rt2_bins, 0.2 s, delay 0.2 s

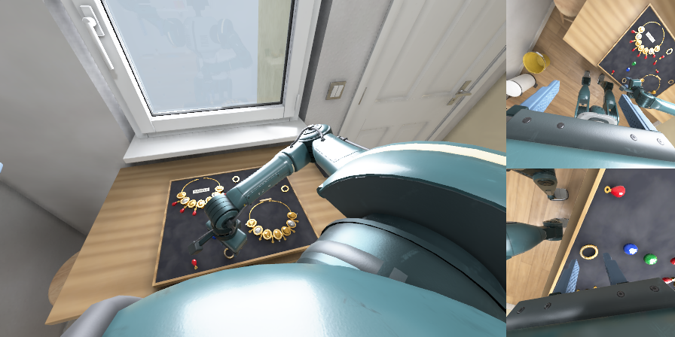R 303 -130 856, 1 0 -100, 97 22 1, 46. L 389 150 1276, 0 0 -100, 0 -100 0, 110. Base. Head -39 44. Camera 93 -52 1403, 56 -46 -69, -63 -77 0

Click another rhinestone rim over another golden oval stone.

0 126 131 118 128 128 130 149 128 128 128 128 128 128 0 128 128 128 128 128
